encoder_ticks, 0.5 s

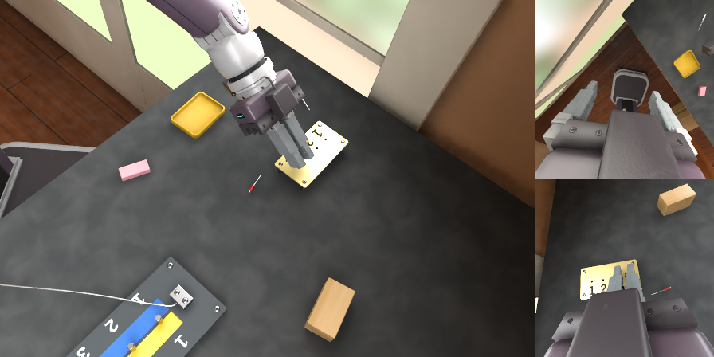R joints -14 59 43 36 -80 37 119, 665 -171 849, 58 -46 -67, -62 -78 0, 10. L joints -9 26 17 98 0 39 9, 456 128 991, 0 0 -100, 0 -100 0, 94. Torso joints 745. Camera 588 -531 1405, 5 49 -87, 100 4 8
1885,2724,2541,2457,1135,2469,3403,10,1948,2339,2242,3168,2047,2491,2148,94,745

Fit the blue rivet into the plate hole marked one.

1884,2711,2543,2465,1140,2470,3398,0,1948,2339,2242,3168,2047,2490,2148,94,745
